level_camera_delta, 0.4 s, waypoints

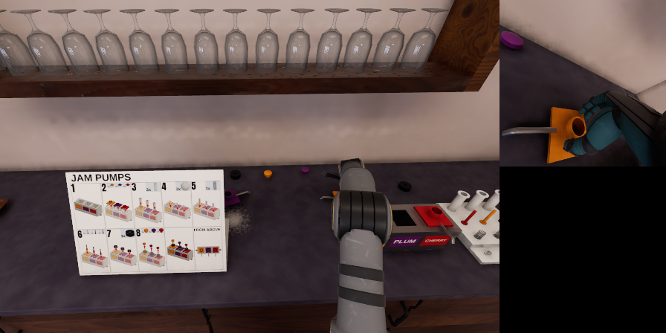R 364 623 611, 0 100 0, 67 0 74, 48, tips 12 9 105, 18 69 106, 3 70 105. Base. Camera 662, 0 63 78, 100 0 0

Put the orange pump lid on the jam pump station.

R500508500500500500496t501504500i500498500m500497500 B500500500
